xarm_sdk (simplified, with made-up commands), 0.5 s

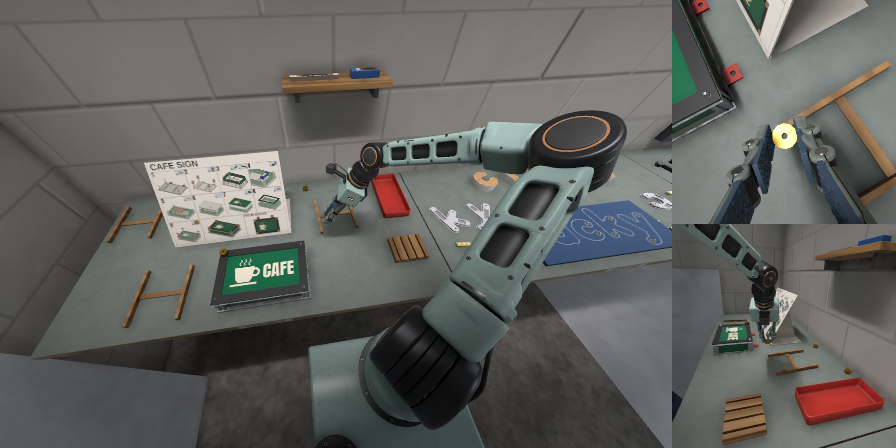R 511 74 111, 12 46 -88, 97 -23 1, 24. Base. Head -8 50. Camera -4 124 690, 63 -9 -77, -15 -99 0
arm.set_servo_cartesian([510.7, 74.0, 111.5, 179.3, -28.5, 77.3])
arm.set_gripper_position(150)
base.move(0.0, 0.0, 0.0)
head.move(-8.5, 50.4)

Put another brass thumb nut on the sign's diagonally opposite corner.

arm.set_servo_cartesian([397.1, 124.5, 118.5, 179.4, -28.6, 99.9])
arm.set_gripper_position(9)
base.move(0.0, 0.1, 0.0)
